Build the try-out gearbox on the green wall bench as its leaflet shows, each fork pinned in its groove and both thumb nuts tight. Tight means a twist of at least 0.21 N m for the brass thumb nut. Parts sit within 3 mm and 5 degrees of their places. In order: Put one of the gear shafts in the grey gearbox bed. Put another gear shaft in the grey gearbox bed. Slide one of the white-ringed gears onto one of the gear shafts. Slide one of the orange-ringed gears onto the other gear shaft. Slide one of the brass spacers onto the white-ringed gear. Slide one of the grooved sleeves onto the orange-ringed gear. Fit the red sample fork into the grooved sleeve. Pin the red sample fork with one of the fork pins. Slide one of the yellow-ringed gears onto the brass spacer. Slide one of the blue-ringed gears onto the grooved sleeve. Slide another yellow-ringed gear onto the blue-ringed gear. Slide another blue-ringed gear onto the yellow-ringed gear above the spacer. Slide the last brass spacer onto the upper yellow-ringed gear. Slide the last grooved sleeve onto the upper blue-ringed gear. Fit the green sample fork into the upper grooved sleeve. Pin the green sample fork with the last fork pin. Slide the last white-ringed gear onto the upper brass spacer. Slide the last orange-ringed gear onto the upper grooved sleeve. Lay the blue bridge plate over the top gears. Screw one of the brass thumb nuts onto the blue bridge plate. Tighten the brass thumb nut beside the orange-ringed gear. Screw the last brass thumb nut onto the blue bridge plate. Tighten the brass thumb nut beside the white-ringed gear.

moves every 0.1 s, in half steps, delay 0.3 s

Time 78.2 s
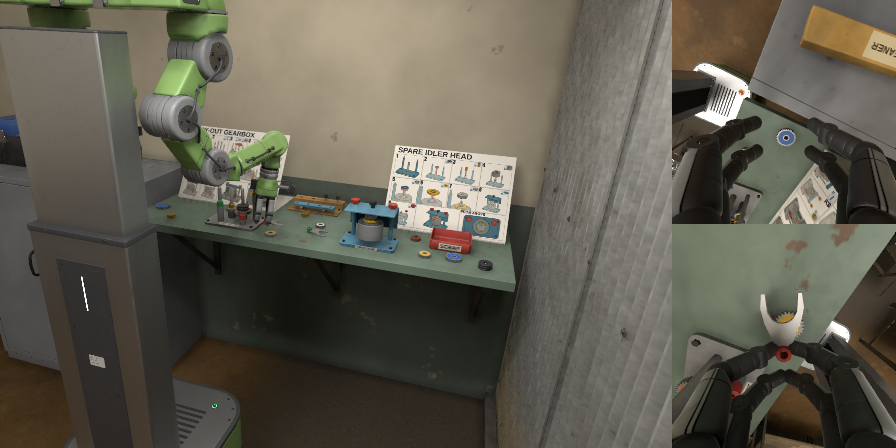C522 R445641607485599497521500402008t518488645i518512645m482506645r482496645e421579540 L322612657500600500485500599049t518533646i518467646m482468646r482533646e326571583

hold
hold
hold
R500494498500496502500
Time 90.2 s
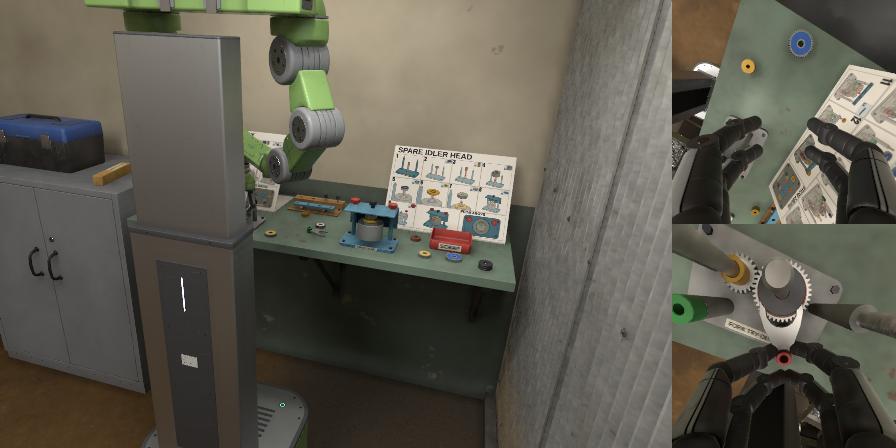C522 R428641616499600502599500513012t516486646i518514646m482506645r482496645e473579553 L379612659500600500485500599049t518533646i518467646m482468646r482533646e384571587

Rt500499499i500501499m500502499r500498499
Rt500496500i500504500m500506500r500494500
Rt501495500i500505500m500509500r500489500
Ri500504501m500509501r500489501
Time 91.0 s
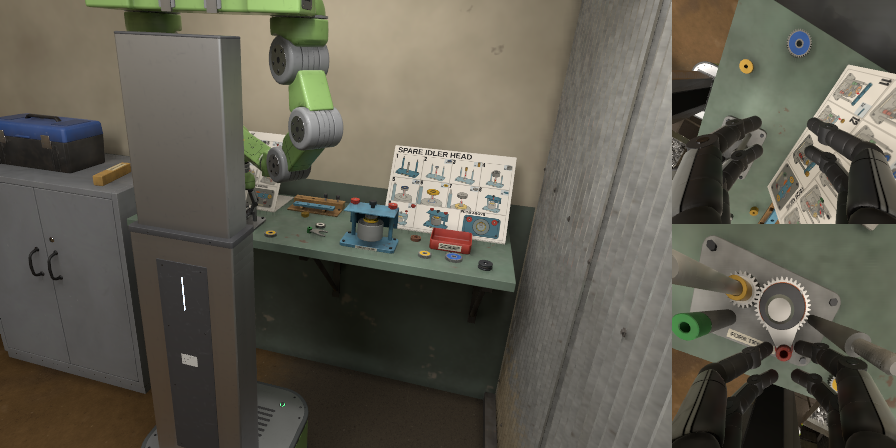C522 R427640619499600503599500514023t518480646i518520646m482517646r482483646e473579554 L379612660500600500485500599049t518533646i518467646m482468646r482533646e384571587

Rm500501500
hold
hold
hold
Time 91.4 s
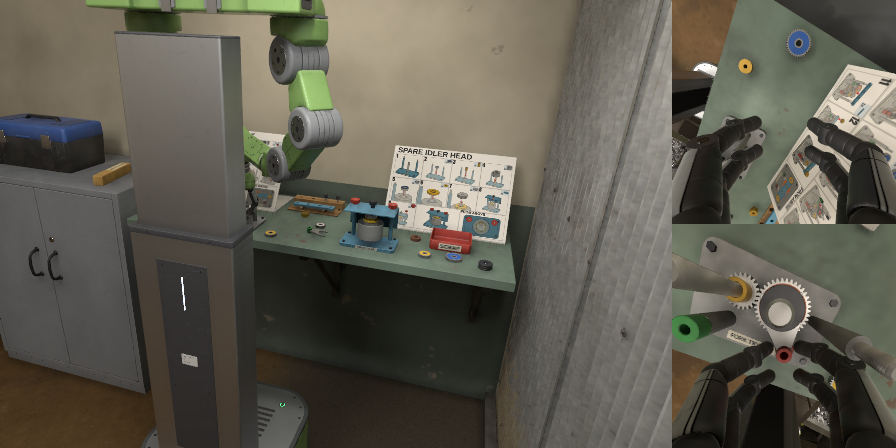C522 R427641619499600503599500514022t518481647i518519647m482518646r482482646e472579555 L379612661500600500485500599049t518533646i518467646m482468646r482533646e384571587

R502484498t500499500i500501500m500501500r500498500 L490504499
R508468497500502500500 L476512499500498500500
R534460496500510500500r500499500 L454522499500496500500
R566458495500518500500 L434532501502496500500
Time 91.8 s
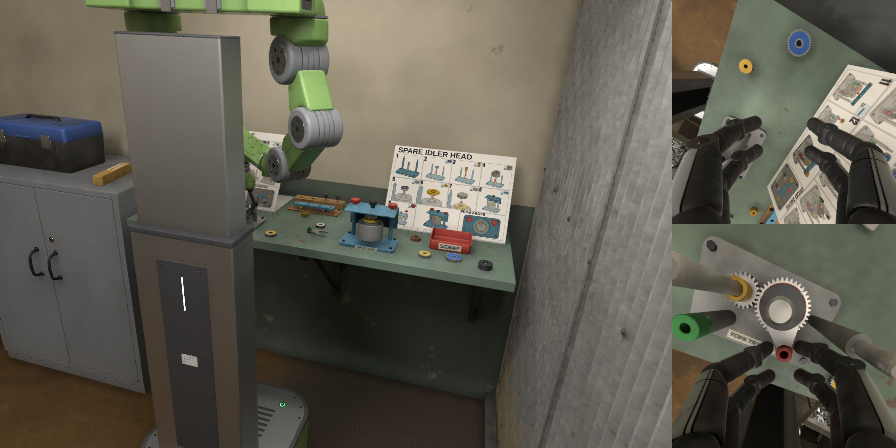C522 R427639619499600503599500514022t518481647i518519647m482519646r482481646e473578554 L378613660500600500485500599050t518533646i518467646m482468646r482533646e383572587

R588464494498522498500 L422538501502494502500
R599472501498526498500 L420540501500494502500
R599478519498528498500 L418540503500494502500
R591486540498530498500 L422538503
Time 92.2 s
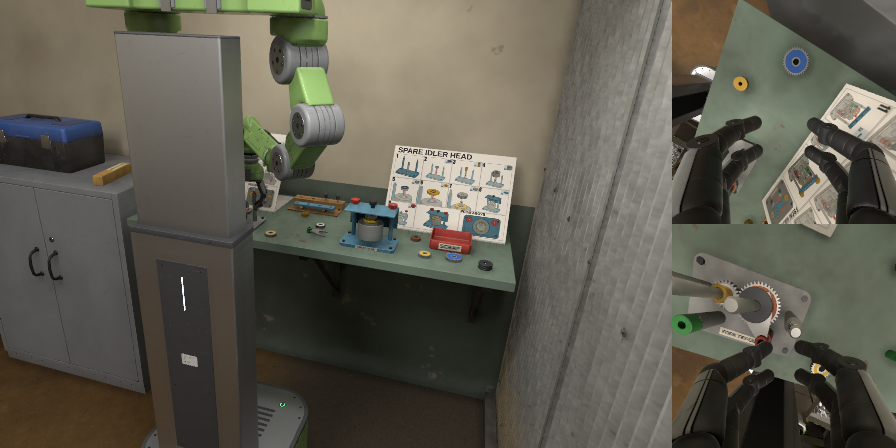C522 R439631619499600503600501503024t518480647i518520647m482520646r482480646e477576549 L365619661501600500481500598050t518533646i518467646m482468646r482533646e381575588

R579494562498530498500 L434534501502496502500
R569500577500528498500 L448528502502496502500
R562504584500526498500 L470522501
R560504584500526498500 L488516499500498502500
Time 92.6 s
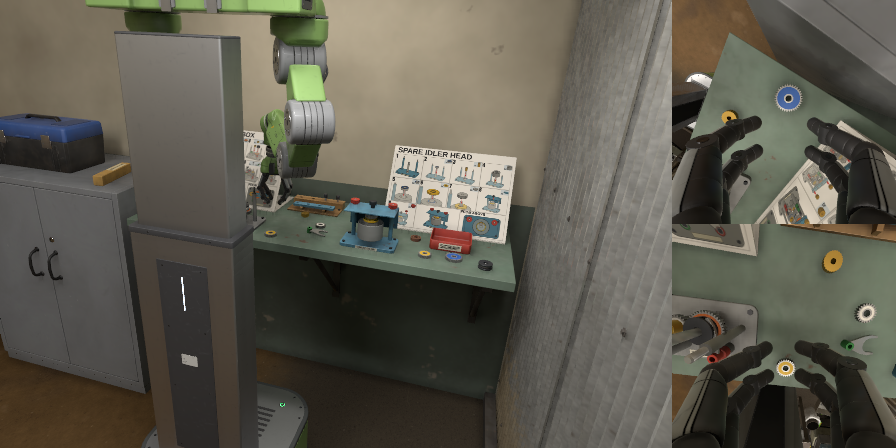C522 R457628625499600502599501483024t518480647i518520647m482520646r482480646e478575549 L350627662501600500479500598050t518533646i518467646m482468646r482533646e378577591

R560504586500526498500 L498508496
R560504586502526500500
R560504586502526500500
R560504584502526500500
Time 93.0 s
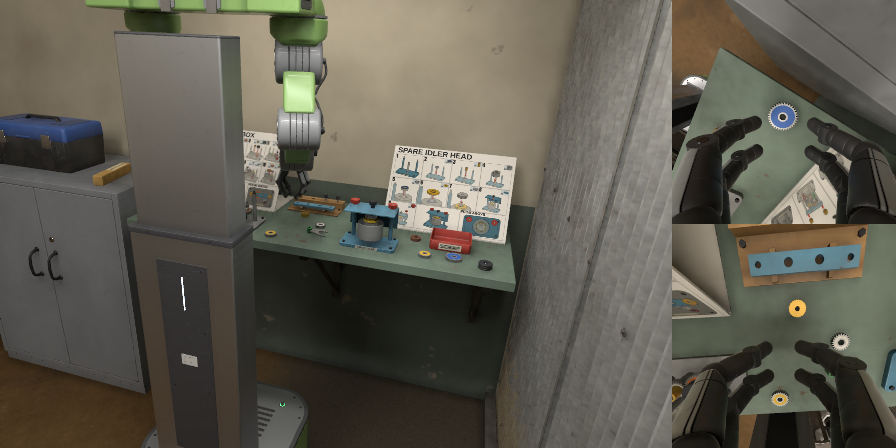C522 R472629645500600500592500462024t518480647i518520647m482520646r482480646e477573569 L344632662500600500477500597050t518533646i518467646m482468646r482533646e375579593

R558502584502526500500
R558502584502524500500
R550502573502522500500
R541504558502518500500
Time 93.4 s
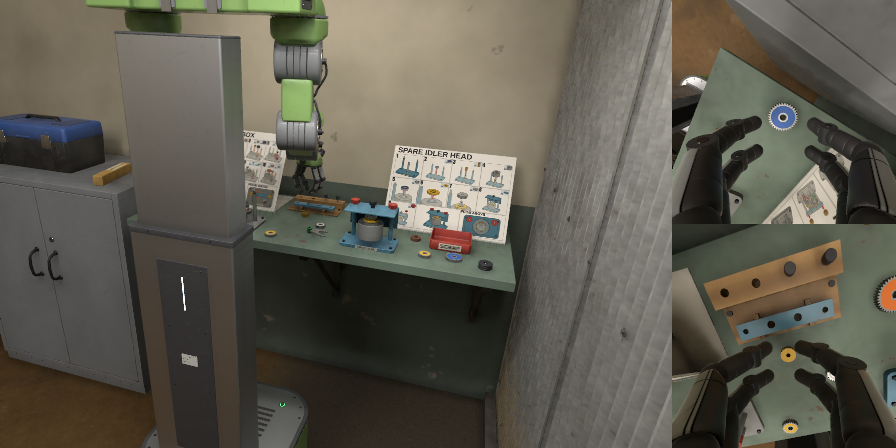C522 R484630664500600499583500445024t518480647i518520647m482520646r482480646e481570587 L344632662500600500477500597050t518533646i518467646m482468646r482533646e376579592

R526506535502512500500
R514508515
R504506504
R502502500
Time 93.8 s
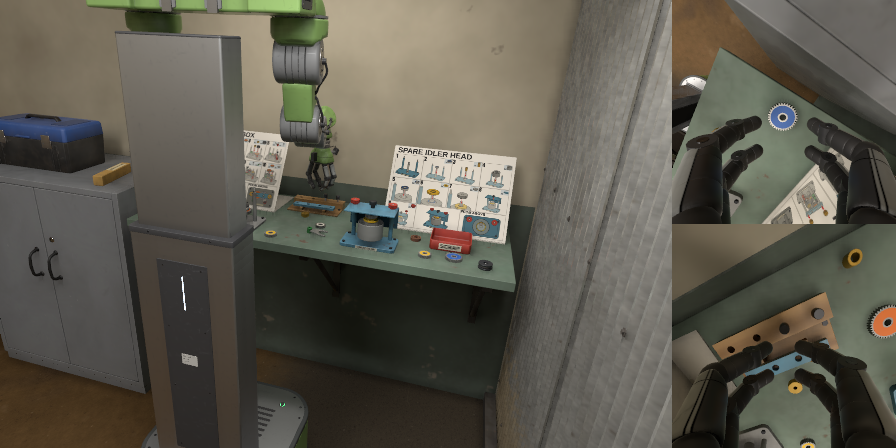C522 R493631676500600499576500435024t518480647i518520647m482520646r482480646e485565599 L344632662500600500477500597050t518533646i518467646m482468646r482533646e376579592

hold
R502502498
hold
hold
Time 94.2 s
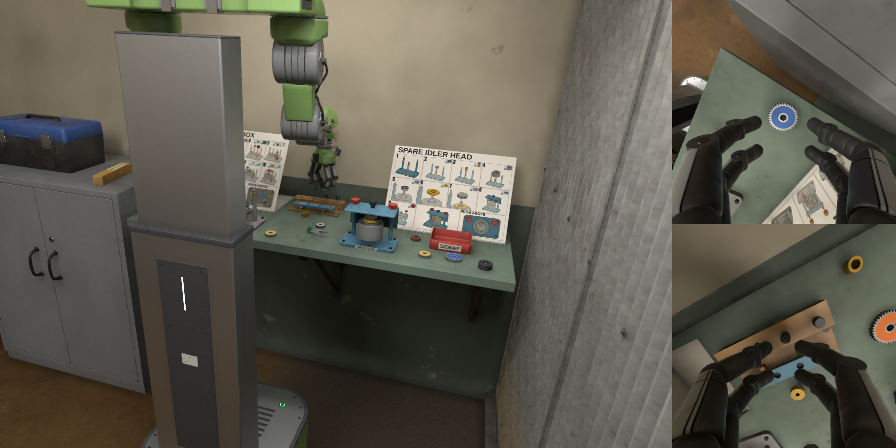C522 R494633678500600500575500434024t518480647i518520647m482520646r482480646e485564601 L344632662500600500477500597050t518533646i518467646m482468646r482533646e376579592

hold
hold
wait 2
R502498496 L504500498
hold
